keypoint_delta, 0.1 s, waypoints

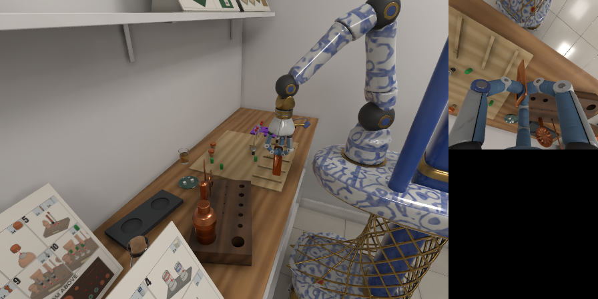R 196 456 767, -1 100 0, -41 -1 -91, 0, tips 0 -10 132, 6 4 132, -6 4 132. Base. Camera 616, -1 49 87, 100 1 0

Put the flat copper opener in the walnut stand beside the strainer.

R481491510504500504497500498t500507495i491495493m509494492 B500500500
